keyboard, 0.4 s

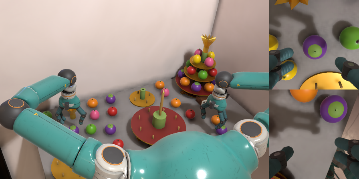R 403 876 923, 0 100 0, 69 0 -72, 62, tips 0 -40 145, 12 39 146, -12 39 146. L -231 878 888, 0 100 0, 99 0 -11, 62, tips 0 41 145, 12 -39 147, -12 -39 147. Base. Camera 967, 3 61 79, 100 -6 0

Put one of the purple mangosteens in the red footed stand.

R> d6 w1 q1
